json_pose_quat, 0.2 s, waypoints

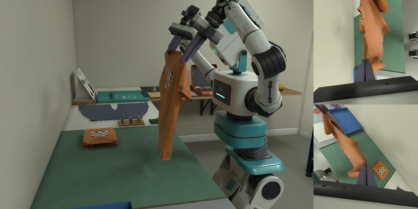R 390 -123 1331, 54 22 -81, 67 -69 26, 3. L 388 169 1330, 54 -22 -81, -84 -15 -52, 3. Base. Camera 677 1196 1416, -17 -95 -25, -99 17 1
{"right": {"position": [0.390, -0.123, 1.331], "rotation": [0.011, 0.867, 0.391, 0.309], "gripper": 0.003}, "left": {"position": [0.388, 0.169, 1.330], "rotation": [0.109, -0.702, 0.643, -0.287], "gripper": 0.003}, "base": [0.000, 0.000, 0.000]}

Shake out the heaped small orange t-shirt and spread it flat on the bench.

{"right": {"position": [0.359, -0.115, 1.322], "rotation": [-0.028, 0.873, 0.390, 0.291], "gripper": 0.000}, "left": {"position": [0.358, 0.178, 1.322], "rotation": [0.069, -0.707, 0.645, -0.282], "gripper": 0.005}}
